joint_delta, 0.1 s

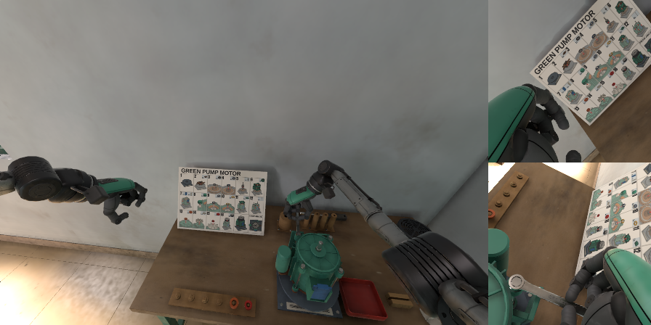R joints 55 12 -36 40 65 -87 -67, 544 -136 212, -21 -12 -97, 14 98 -15, 0, tips 17 35 107, 19 54 109, 6 45 63, -10 43 56, -22 42 51. L joints 33 105 -45 128 78 -38 25, 388 349 371, 0 0 -100, -98 21 0, 15, tips 17 -26 106, 18 -68 108, 6 -44 74, -10 -40 66, -21 -39 59. Torso joints 435. Base. Camera 90 10 755, 83 9 -55, 11 -99 0

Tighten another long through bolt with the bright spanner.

R500500500502500500501501t501506497i501494497m500500500r500500500l501500501 L500500500500500500500501t500500501i500500500m500500500r500500500l500500500 B500500500
